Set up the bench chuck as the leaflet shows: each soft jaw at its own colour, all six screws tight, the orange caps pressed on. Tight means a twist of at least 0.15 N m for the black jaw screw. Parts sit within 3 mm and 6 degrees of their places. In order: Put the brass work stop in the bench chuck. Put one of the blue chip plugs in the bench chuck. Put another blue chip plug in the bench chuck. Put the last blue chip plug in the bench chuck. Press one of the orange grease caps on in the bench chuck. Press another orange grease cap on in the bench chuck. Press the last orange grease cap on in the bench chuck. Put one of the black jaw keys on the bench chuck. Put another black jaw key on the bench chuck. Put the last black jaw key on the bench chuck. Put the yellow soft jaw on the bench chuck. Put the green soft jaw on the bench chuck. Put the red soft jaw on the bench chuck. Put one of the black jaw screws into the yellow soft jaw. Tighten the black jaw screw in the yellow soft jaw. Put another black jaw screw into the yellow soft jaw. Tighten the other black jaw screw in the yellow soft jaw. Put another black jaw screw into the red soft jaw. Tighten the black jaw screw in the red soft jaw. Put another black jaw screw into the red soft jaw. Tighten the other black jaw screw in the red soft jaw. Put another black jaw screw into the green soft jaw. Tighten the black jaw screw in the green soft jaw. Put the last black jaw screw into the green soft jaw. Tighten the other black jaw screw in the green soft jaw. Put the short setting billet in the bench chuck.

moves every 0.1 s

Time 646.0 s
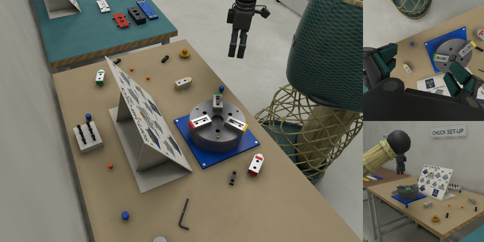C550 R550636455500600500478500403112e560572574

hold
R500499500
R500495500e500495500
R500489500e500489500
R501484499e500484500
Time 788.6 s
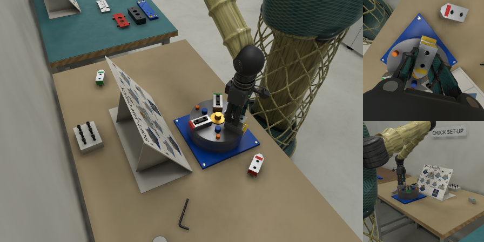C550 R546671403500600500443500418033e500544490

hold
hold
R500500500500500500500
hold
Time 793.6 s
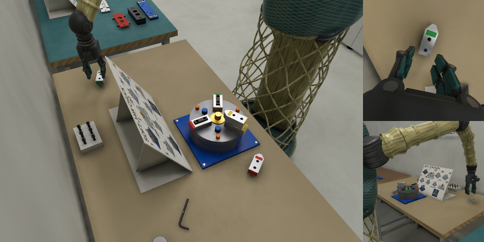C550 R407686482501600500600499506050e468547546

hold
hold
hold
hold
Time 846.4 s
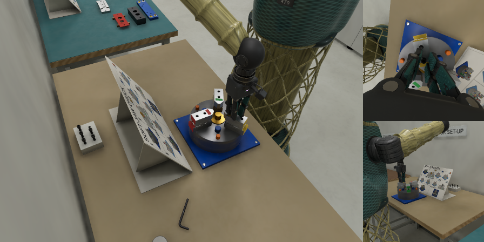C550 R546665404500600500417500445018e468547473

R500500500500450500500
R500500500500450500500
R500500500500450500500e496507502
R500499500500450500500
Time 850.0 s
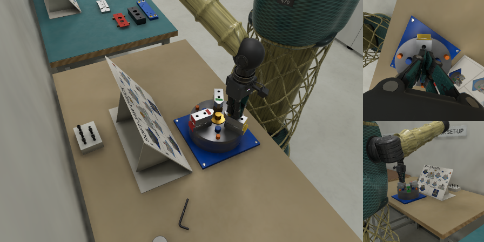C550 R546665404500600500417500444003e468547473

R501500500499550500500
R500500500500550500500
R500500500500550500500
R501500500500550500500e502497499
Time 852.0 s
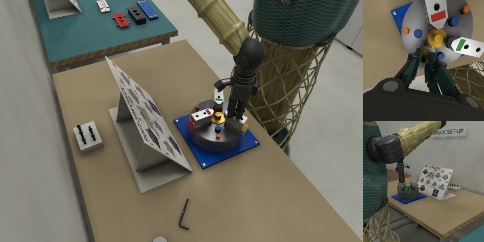C550 R546665404499600501510499600018e473539471

R500500500500456500500
R500500500500451500500
R500500500500450500500
R500500500500450500500
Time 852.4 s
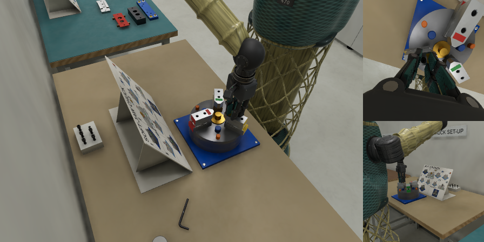C550 R546666404499600500442499581018e471542471

R500500500500451500500e494509503
R500500500500450500500
R500500500500450500500
R501499500500450500500
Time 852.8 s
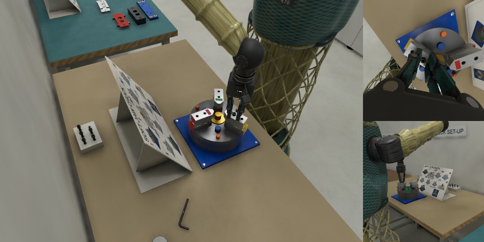C550 R545666404499600500402499518018e469545472

R501500500500450500500
R500500500500450500500
R500500500500451500500
R500500500500450500500e496508502
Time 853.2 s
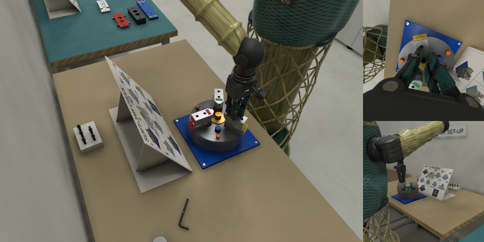C550 R546666404500600500416500445018e468547473

R500500500500450500500
R500500500500450500500
R500499500500450500500
R501500500500450500500
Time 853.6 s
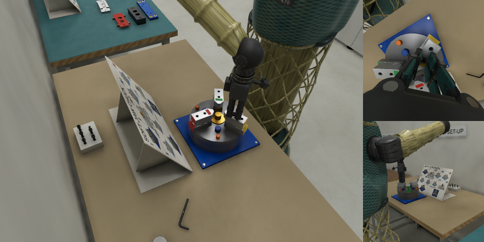C550 R545666404500600500478500402018e467549474

R501500500500450500500
R500500500500450501500e498505501
R500500500500450501500
R501500500500450500500
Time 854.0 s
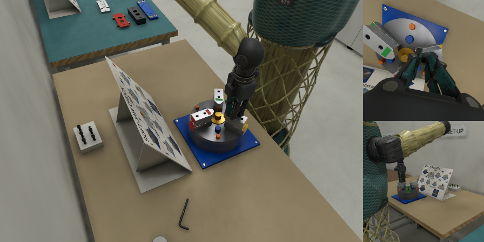C550 R545666404499600500552500415018e466551474

R501500500500450500500
R500500500500450500500
R500500500500450500500e498505501
R500500500500451500500
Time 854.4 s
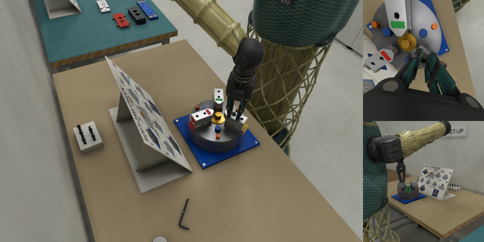C550 R546666404500600500597500475018e465553475

R500500500500457500500
R500499500500466501500
R501499500500479501500
R501500500500492500500
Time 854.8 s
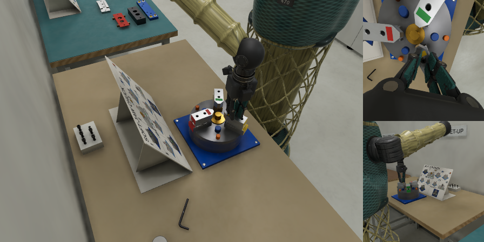C550 R546665404500600500597500526018e465553475

hold
R499500500500500500500
hold
R501500500500500500482
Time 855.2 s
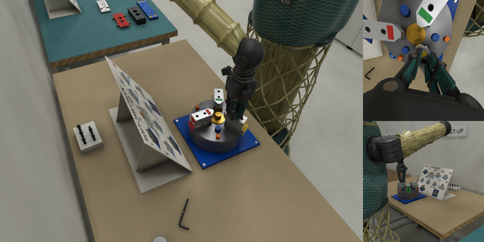C550 R545666404500600500596500527018e465553475

R501500500500507500500
R500499500500518500500
R500499500500530500500e500501500
R501500500500542500500
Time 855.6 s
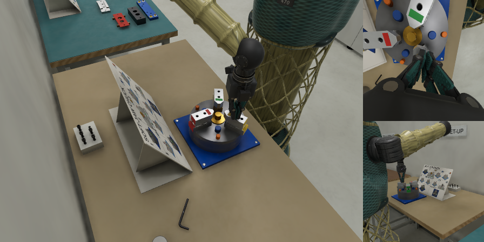C550 R546666404500600500600500502003e465553475

R501500500500549500500
R501500500500551500500
R501500500500551500500
R501500500500550500500e500499500
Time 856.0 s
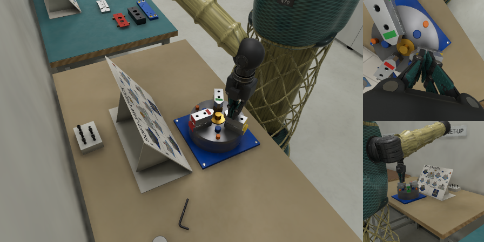C550 R546666404499600500573500432003e466551474

R500500500500551500500
R500500500500551499500
R501500500500551500500
R501500500500551500500
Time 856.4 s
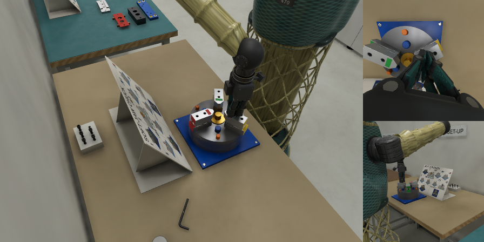C550 R546666404500600500504500400003e467550474

R501500500500550500500e500499500
R500500500499550500500
R500500500499551500500
R500500500500551500500
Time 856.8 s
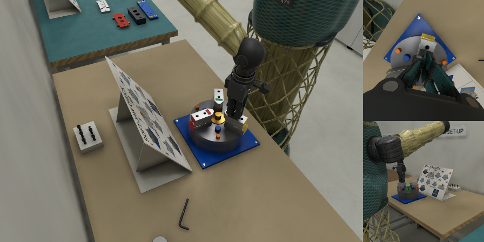C550 R546666404499600500433499426003e467548473

R501500500500551500500
R501500500500551500500
R501500500500551500500
R501500500500551500500e500498500
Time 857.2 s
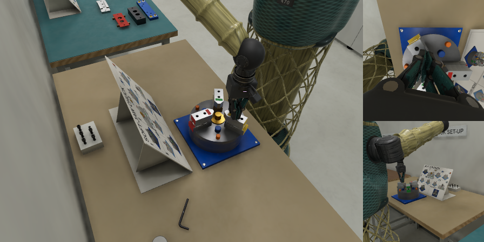C550 R546666404499600500400499494003e469546472

R501500500500551500500
R500500500499550500500
R501500500499550500500
R501500500500551500500
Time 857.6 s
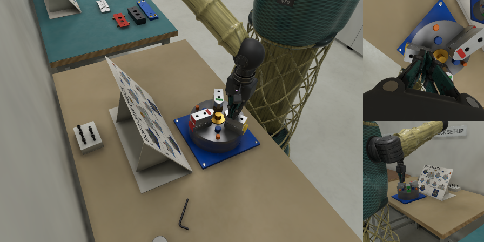C550 R546666404499600500425499566003e470544472

R501500500500545500500
R501500500500535500500
R501500500500529500500
R501500500500528500500
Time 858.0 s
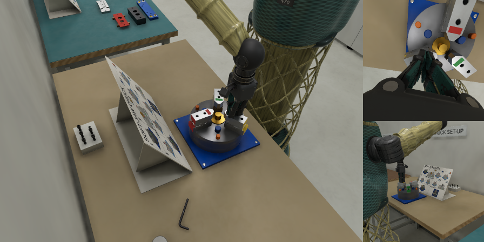C550 R546666404499600500473499596003e472541471

R501500500500523500500
R501500500500515500500
R501500500500511500500
R501500500500510500500e498502501
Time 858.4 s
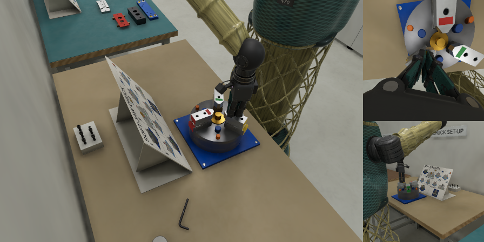C550 R546666404499600500499500600004e473540471

R500500500500498500500e500500500
Re501498500
hold
hold
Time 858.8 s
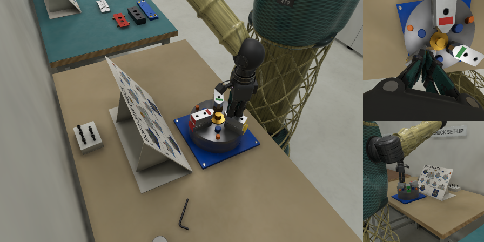C550 R545666404499600500497500600004e473540471

hold
R501500500500496500514
R501500500500493500512
hold
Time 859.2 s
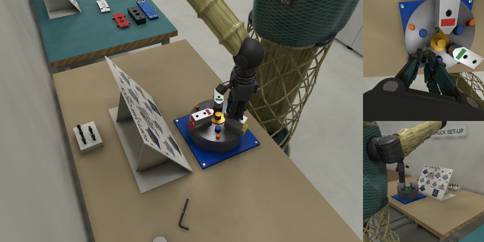C550 R546666404499600500491500600018e473540471

R500500500
hold
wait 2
R500492500500499500500
R498482500
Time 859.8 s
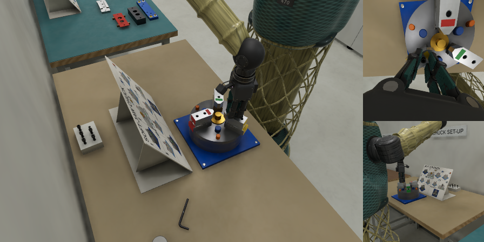C550 R545664404499600500490500600018e472539471

R491469501500497500500
R481460502500493500500
R464459503500488500500
R450463504500485500500e474493547
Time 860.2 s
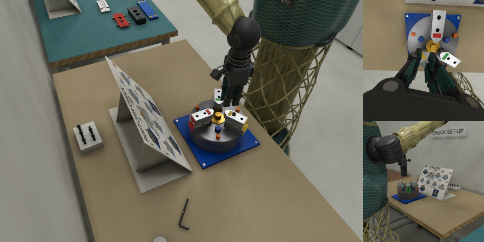C550 R537649405499600500480500598018e467532483

R441471505500483500500e472501549
R437477505501481500500e475504547
R437482505501481500500e478507543
R437485505500481501500e481509540
